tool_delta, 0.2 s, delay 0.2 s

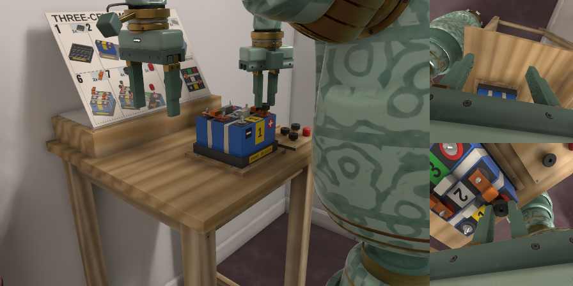R 109 203 778, -1 100 0, 93 0 37, 22. L -104 153 576, 1 100 -1, -74 1 67, 80. Base. Camera 336, -1 36 93, 100 2 0

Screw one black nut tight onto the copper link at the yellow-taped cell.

R499500500499500592478 L500500500 B500500500
